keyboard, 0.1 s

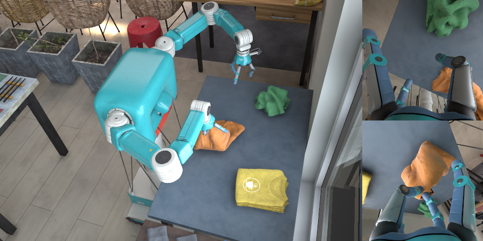R -15 1178 1003, 11 94 32, 30 -34 89, 0, tips 0 -7 121, 76 0 122, 0 6 121, -84 0 118. L 181 1169 1352, 0 100 -1, 87 0 -49, 70, tips 0 42 123, 96 0 109, 0 -42 123, -96 0 109. Base. Camera 1369, -9 74 67, 99 12 0

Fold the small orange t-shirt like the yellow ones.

R> a3 f1 s7 L> x1
